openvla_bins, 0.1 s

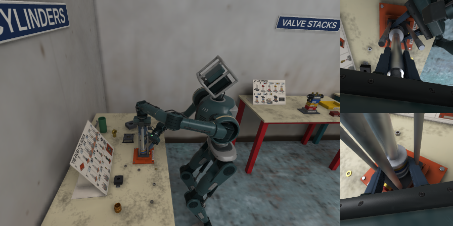R -183 261 1387, -56 75 -35, -78 -33 54, 47. L -187 137 1305, -5 88 48, 100 6 1, 25. Base. Camera 967, 5 -87 -48

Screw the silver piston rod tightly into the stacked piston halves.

128 128 128 128 128 128 91 128 129 128 126 167 150 0 128 128 128
